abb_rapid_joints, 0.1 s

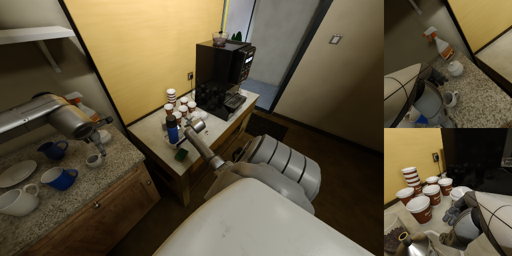R joints 8 20 15 81 -5 -45 84, 633 -600 110, 65 16 -75, 24 -97 0, 25, tips 15 30 134, 25 71 135, 6 71 136, -11 72 131. L joints 88 28 -77 85 -124 77 -101, 658 -62 339, 0 0 -100, -100 0 0, 104, tips 9 10 133, 25 -112 135, 6 -113 135, -11 -113 131. Torso joints 840. Camera 110 -64 793, 47 -54 -69, -75 -66 0
T_ROB_R: MoveAbsJ [8.5,20.1,15.4,81.4,-5.5,-45.1,84.3], vmax, fine, tool0;
T_ROB_R: g_MoveTo 24.6;
T_ROB_R: Set_thumb [15.2,30.1,134.1];
T_ROB_R: Set_index [25.0,70.7,135.4];
T_ROB_R: Set_middle [6.4,71.2,135.6];
T_ROB_R: Set_ring [-11.2,71.8,131.3];
T_ROB_L: MoveAbsJ [88.4,28.2,-77.2,84.8,-124.4,76.9,-100.6], vmax, fine, tool0;
T_ROB_L: g_MoveTo 103.7;
T_ROB_L: Set_thumb [8.8,9.9,133.1];
T_ROB_L: Set_index [24.9,-112.5,134.8];
T_ROB_L: Set_middle [6.5,-112.6,135.3];
T_ROB_L: Set_ring [-11.4,-113.3,131.3];
Set_torso [840.4];

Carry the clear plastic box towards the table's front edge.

T_ROB_R: MoveAbsJ [9.7,17.4,16.6,78.1,-10.6,-42.8,86.8], vmax, fine, tool0;
T_ROB_R: g_MoveTo 24.9;
T_ROB_R: Set_thumb [15.0,29.7,134.2];
T_ROB_R: Set_index [25.0,70.6,135.7];
T_ROB_R: Set_middle [6.5,71.5,135.6];
T_ROB_R: Set_ring [-11.3,71.2,131.3];
T_ROB_L: MoveAbsJ [88.4,28.1,-77.2,84.8,-124.4,76.9,-100.6], vmax, fine, tool0;
